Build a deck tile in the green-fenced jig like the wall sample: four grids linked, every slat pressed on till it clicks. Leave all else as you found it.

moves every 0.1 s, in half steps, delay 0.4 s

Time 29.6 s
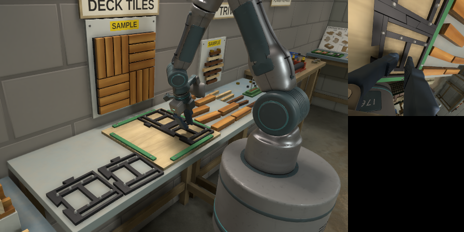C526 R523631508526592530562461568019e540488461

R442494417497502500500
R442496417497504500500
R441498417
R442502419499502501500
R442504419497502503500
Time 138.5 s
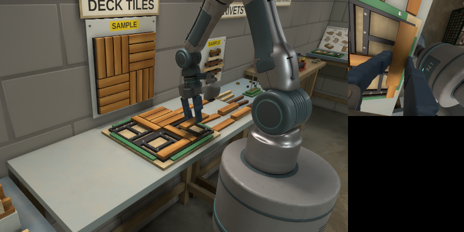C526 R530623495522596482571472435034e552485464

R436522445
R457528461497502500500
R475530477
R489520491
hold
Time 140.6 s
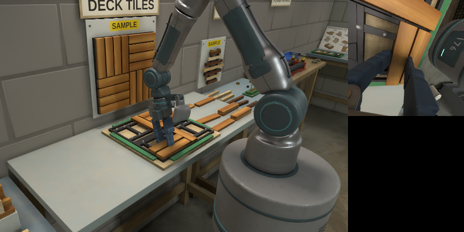C526 R504636473522595479571469436043e530493460

R487482512519500520500
R474492525520500525500
R478502520515500519500
R493508507509500510500
R500516500
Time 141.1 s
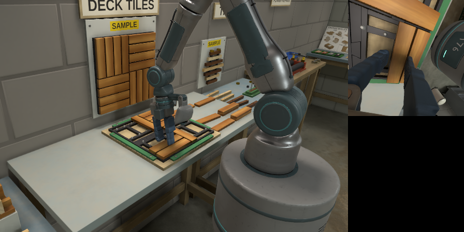C526 R504634474515598486573479434041e533490457

R503524497
R503530497
R503538497
R503540497
hold
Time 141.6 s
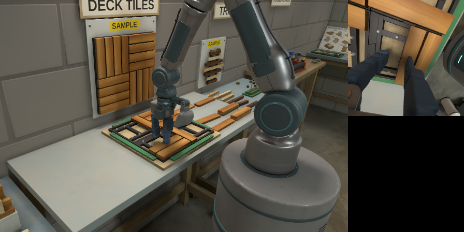C526 R500636477503600496574495433041e535488455

hold
R508500503
R518462511
R546444531499500499500
R577448549496500496500
R589466563495500494500
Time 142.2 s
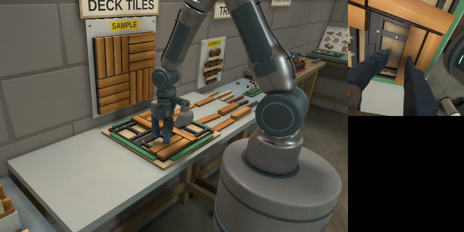C526 R500636477504600496574495433041e535489455

R588478568495500494500
R590484567496500493500
R590488567496500493500
R590492567496500493500
R592496568496500493500
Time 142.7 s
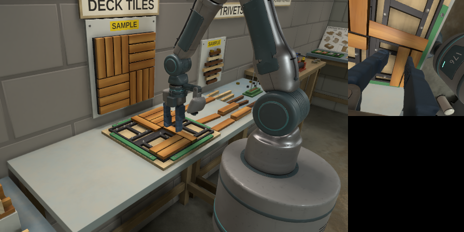C526 R514627487506600493574491433041e548483456

R590498569496500493500
R589502567498498491500
R589504567497498491500
R589508565496500493500
R587514562496500493500
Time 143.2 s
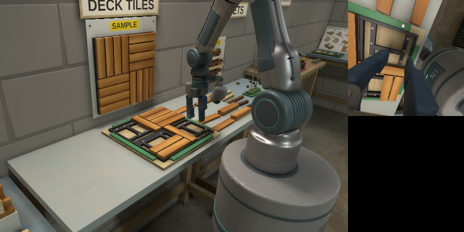C526 R538625505511599488573484434041e558484465

R577522557497500491500
R557526540
R535526525
R517514512500500497500
hold
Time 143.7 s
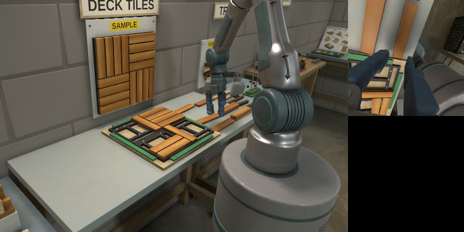C526 R562627523516597483573477435041e566489479

hold
R500498497
R500502497
R503516497503500500500
R503530497
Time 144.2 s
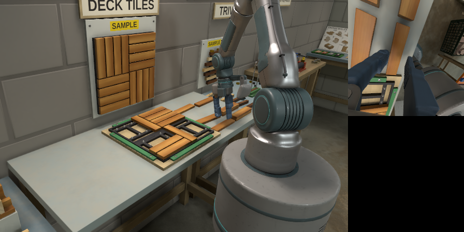C526 R570633530518597482572474435041e569494487

R502538496
R500538497501500499500
R500528497
R500516497500500500495
R500506497
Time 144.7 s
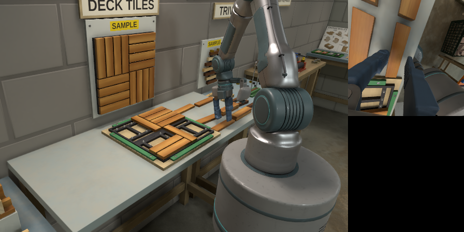C526 R570636530519597483572475435041e568495489

R502504496
R503504497501500499493
hold
R502502496
hold
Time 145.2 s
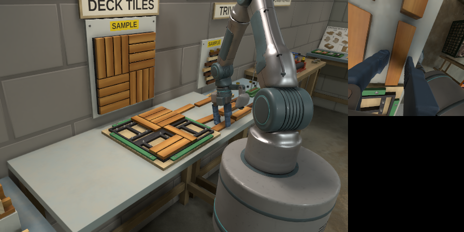C526 R570643530519597483572475435036e567499493

R502490496500500500493
R502468496500500500504
R490444490
R471428478
R450432465499500499500
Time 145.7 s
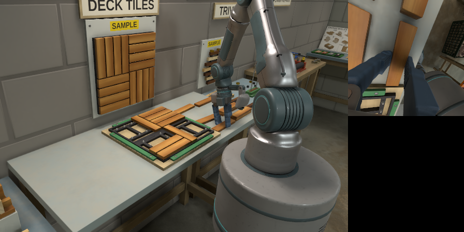C526 R570643530519597484572475435034e567499493

R429448451
R418466442
R414474438497500500500
R413480436497500500500
R411486438497500500500
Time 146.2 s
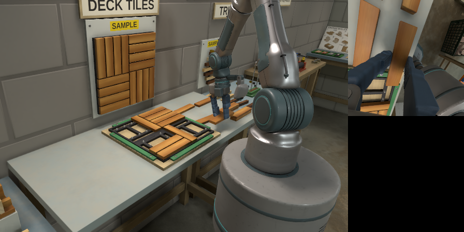C526 R565630526519597484572475435034e566491482

R410490436
R412494435497500500500
R412498435
R410502436
R412504437497502500500
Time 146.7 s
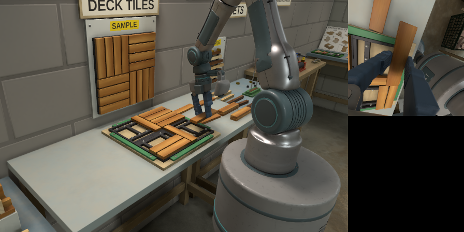C526 R541623510521596483571473435034e556486470

R412508437
R414514441
R420520444499500501500
R435528454
R458532470
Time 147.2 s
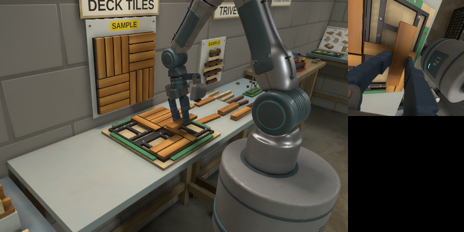C526 R517623493523596482571471436034e544487463

R481526485
R494512497499502501500
R500502500
hold
hold
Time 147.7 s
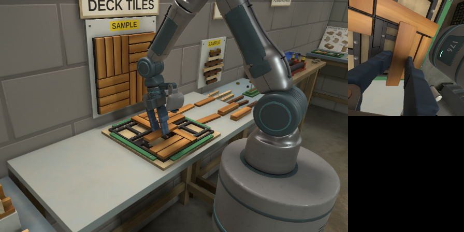C526 R498629480523595481571470436034e531493460

hold
hold
R503498500
hold
hold
R503498500
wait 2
R501508499499498501500
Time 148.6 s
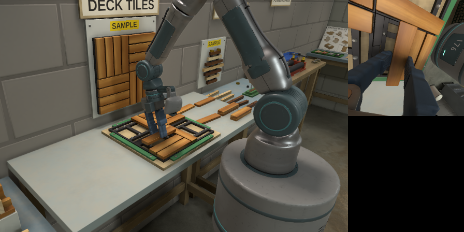C526 R497631480523595480570470436034e529494461

R501518499497498500500
R501520501
R501514501
R501510499
R503506497500498500510
R503502497500498500507
hold
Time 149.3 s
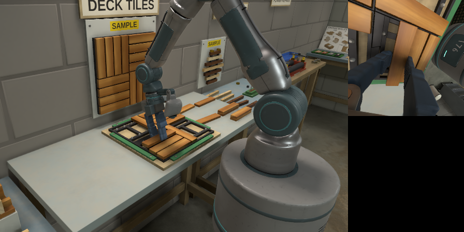C526 R497635480523595479571469437034e527496462

hold
R501498499501500501500
R503490497507500507500
R500480500514500515500
R487482512517500522500
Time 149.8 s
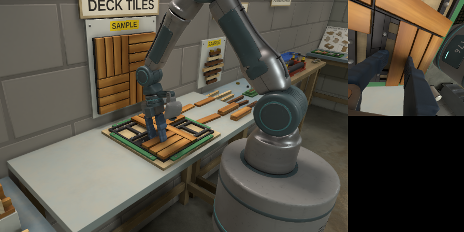C526 R497636480523595480571469437041e526497463

R473492524519500524500
R478502520516500518500
R493510507511500512500
R500518500
R503524500
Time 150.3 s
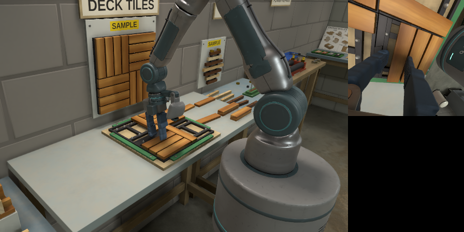C526 R496634481513598488574483435041e531492459

R502530499
R502540499
R502542499
hold
hold
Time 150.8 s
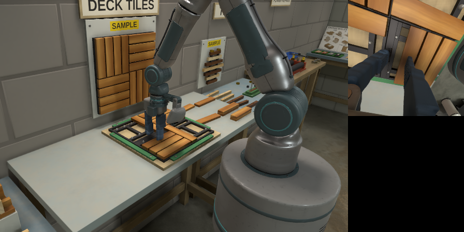C526 R493636484503600497575495434041e532491458

R505502503
R513464512
R539444535499502498500
R566446557496504495500
R577466571495504494500
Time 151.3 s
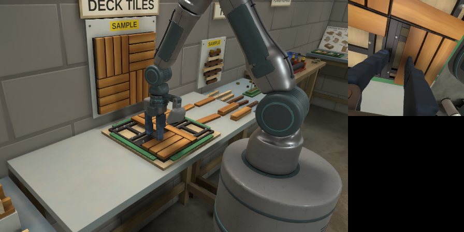C526 R493636484504600497575495434041e531492459

R577478576495504494500
R579484574496504493500
R581488575496504493500
R579494577496504493500
R580496576496504493500
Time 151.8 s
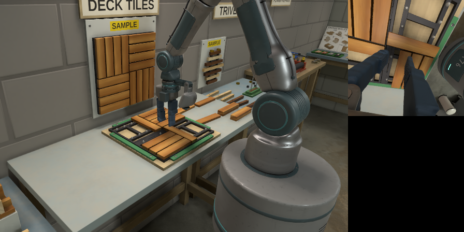C526 R506626497507600493573490432041e543487461

R578498575496504493500
R578502574496504493500
R579506576496504493500
R578510574496504493500
R573516571495504493500
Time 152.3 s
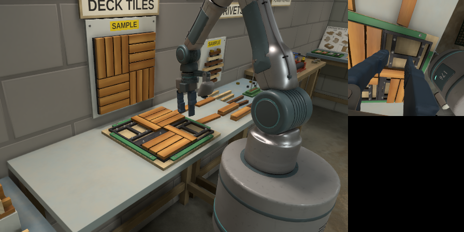C526 R528624518511599487570483430041e552488472

R565522562497502494500
R548526545498502496500
R530526527
R512516511
R504504501501500498500
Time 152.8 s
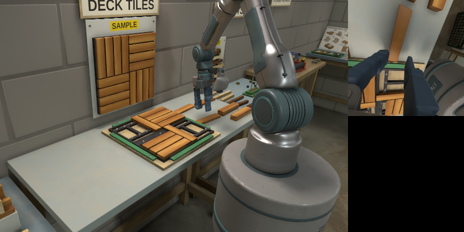C526 R548628538515597481566476429041e559496486

hold
hold
hold
hold
R500496497
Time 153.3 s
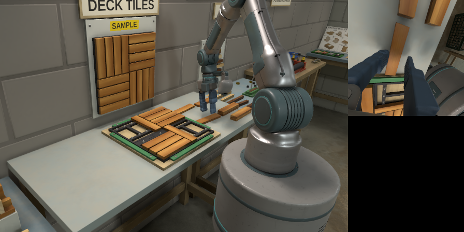C526 R554633543517597481565474428041e561501494

R498496496
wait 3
R500514497501500498500
R498532499
R498540499
R501538498
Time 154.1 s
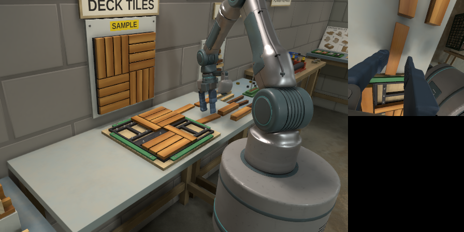C526 R554633543517597481565475428041e561501493

R503528497
R501516496500502500495
R500506497
R500504497500500500500
R500502497
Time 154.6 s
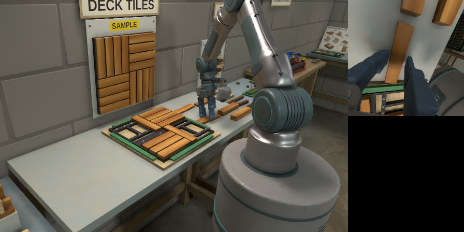C526 R554642543517597481565474428041e559505497

hold
hold
R501502496500500500493
hold
R501502496498500499493
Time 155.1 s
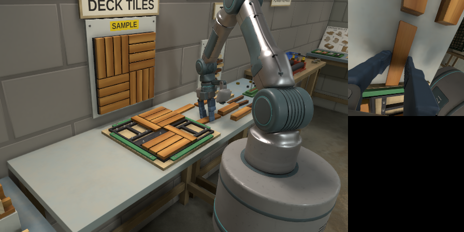C526 R553643543517597481565475428036e559507499

hold
R501498496
R503480500
R503456500
R491434489
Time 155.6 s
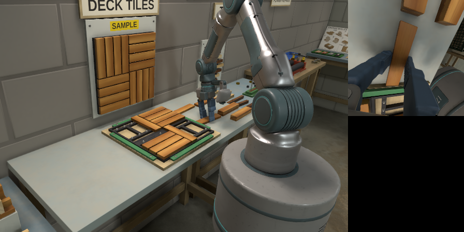C526 R553643543517597481565474428034e559507499

R472426471500498500500
R448438453
R432456438498496499500
R425470431497496497500
R422476428497496497500
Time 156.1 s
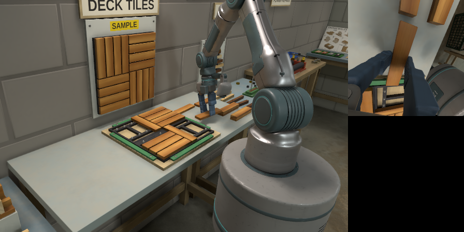C526 R552633542517597481565474428034e560502495

R421484426
R422488425499496501500
R421492426497496500500
R420494427497496500500
R421498427497496500500
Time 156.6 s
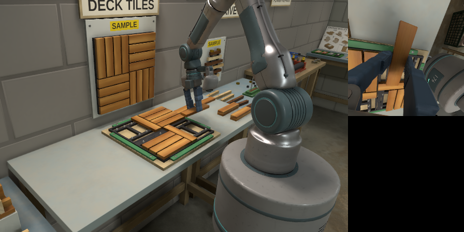C526 R533624525520596481567472431034e552494481

R422502426
R421508427497498500500
R422512428497496500500
R427516432
R436522440499498501500
